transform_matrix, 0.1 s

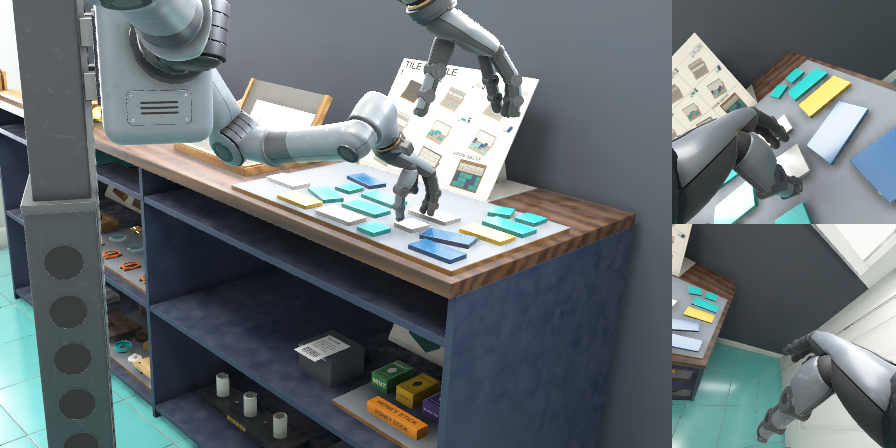R 431 -387 333, 0 -1 -100, 100 0 0, 96, tips 17 -13 122, 29 106 123, 6 107 125, -18 107 121. L 535 11 50, -1 -1 -100, -92 -39 1, 56, tips 17 -10 124, 27 -83 125, 6 -83 125, -13 -40 66. Base. Camera -33 -1364 528, 27 91 -33, 96 -28 3
right matrix: 0.000 1.000 0.000 0.431 1.000 0.000 -0.009 -0.387 -0.009 0.000 -1.000 0.333; gripper: 0.096; thumb: 0.017 -0.013 0.122; index: 0.029 0.106 0.123; middle: 0.006 0.107 0.125; ring: -0.018 0.107 0.121
left matrix: 0.389 -0.921 -0.009 0.535 -0.921 -0.389 -0.009 0.011 0.005 0.011 -1.000 0.050; gripper: 0.056; thumb: 0.017 -0.010 0.124; index: 0.027 -0.083 0.125; middle: 0.006 -0.083 0.125; ring: -0.013 -0.040 0.066
base: 0.000 0.000 0.000

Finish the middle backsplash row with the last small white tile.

right matrix: 0.000 1.000 0.000 0.431 1.000 0.000 -0.010 -0.387 -0.010 0.000 -1.000 0.333
left matrix: 0.381 -0.925 -0.009 0.535 -0.925 -0.381 -0.009 0.012 0.005 0.011 -1.000 0.044; thumb: 0.017 -0.011 0.123; index: 0.026 -0.083 0.125
